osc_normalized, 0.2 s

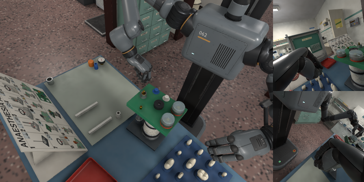R 364 -197 130, -1 4 -100, -17 98 4, 4, tips 16 35 123, 24 55 125, 6 55 125, -13 42 58. L 529 177 235, 23 -53 -82, -84 32 -44, 0, tips 15 -38 123, 24 -49 124, 6 -50 124, -13 -51 121. Base. Camera 849 101 723, -53 -35 -77, -62 78 7

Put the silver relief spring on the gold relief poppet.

[0.011, 0.004, 0.270, -0.005, 0.006, -0.014, 0.99, 0.000, 0.000, 0.000, 0.000, 0.000, 0.000, 0.000, 0.000, 0.000, 0.000, 0.000, 0.000, 0.000, 0.000, 0.000, 0.000, 0.000, 0.000, 1.00, 0.000, 0.000, 0.000, 0.000, 0.000, 0.000, 0.000, 0.000, 0.000, 0.000, 0.000, 0.000, 0.000, 0.000, 0.000]
